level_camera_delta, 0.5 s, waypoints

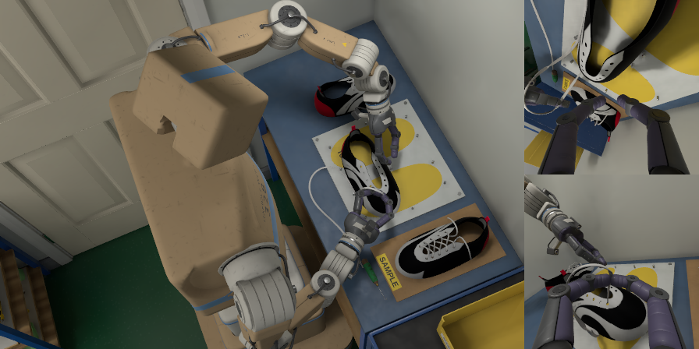R 122 1540 635, 54 5 84, 76 40 -52, 0, tips 0 -8 131, 0 5 132. L 150 1550 741, 20 83 -52, 55 35 76, 16, tips 0 16 146, 0 -16 146. Base. Camera 1660, -11 90 41, 99 12 0

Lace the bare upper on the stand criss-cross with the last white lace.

R500507505500500500500t500507496i500489493 L500500500500500500499i500500500 B500500500
